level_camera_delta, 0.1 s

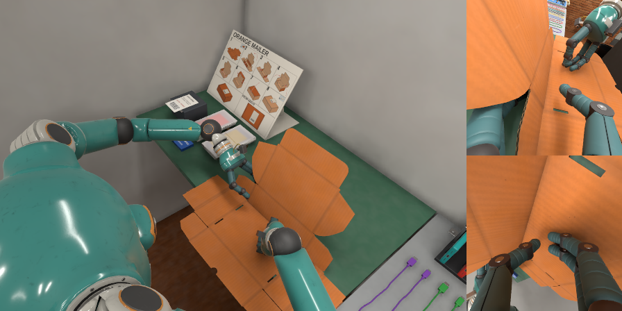R 115 813 497, -5 81 58, -32 54 -78, 11, tips 0 -15 146, 12 14 147, -12 14 147. L 79 778 642, 59 48 -65, -67 -16 -72, 45, tips 0 33 146, 12 -27 146, -12 -32 146. Base. Camera 840, 2 70 71, 100 -2 0

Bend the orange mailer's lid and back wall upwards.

R500510497499500501514t500500500i500527505m500501500 L513499515481500526499t500500500i500501500m500501500 B500500500
